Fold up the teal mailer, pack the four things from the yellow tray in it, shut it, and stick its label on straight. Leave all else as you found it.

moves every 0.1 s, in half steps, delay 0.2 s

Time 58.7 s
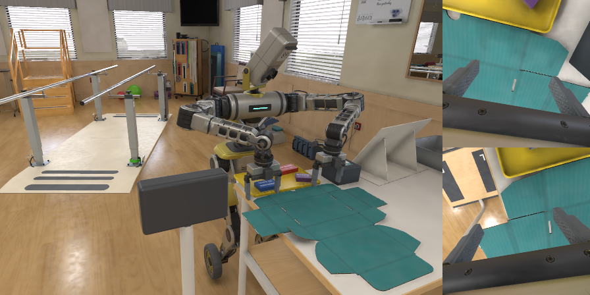C520 R540637493504600501593496536110e471569518 L608637519496600499593504535110e650566578

R503476426493504475500e490506502 L513512402484498489500
R509480425493504475500e498506500 L514516405484498489500
R515486423493504475500e509510496 L515522413484498489500
R522494426493502477500 L512526440
R526496427493502477500 L507526466
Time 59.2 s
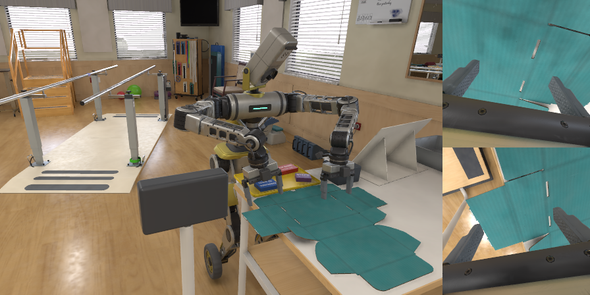C520 R540630475524597496592478533110e468571519 L611640496505599485593501537110e639570568

R530500429493504477500 L505526483
R530500427493504477500 L502524489
R530500427493504477500 L501516496
R529500431493504477500 L500510498
R518502456495502487500 L491510496
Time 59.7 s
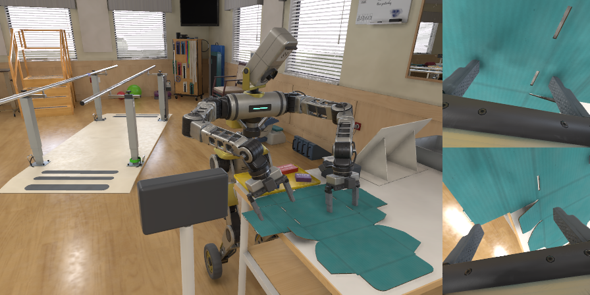C520 R547629456544589490586461533110e477577517 L613646486508598481593500537110e632575563

L482510489
L473510487
R500502498 L471510488
L473510487
L473510487
